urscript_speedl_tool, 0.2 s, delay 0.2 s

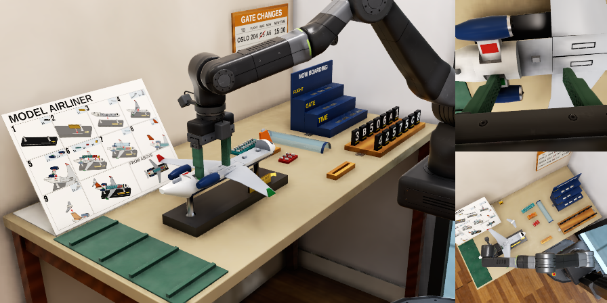R -51 468 1136, 0 100 0, 64 0 77, 82. Base. Camera 596, -1 36 93, 100 4 0

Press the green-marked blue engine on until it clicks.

speedl(in_tool([-0.002, -0.002, 0.027, 0.00, 0.00, 0.00]), a=5)
rq_move(65)
set_base([0.000, 0.000, 0.00])
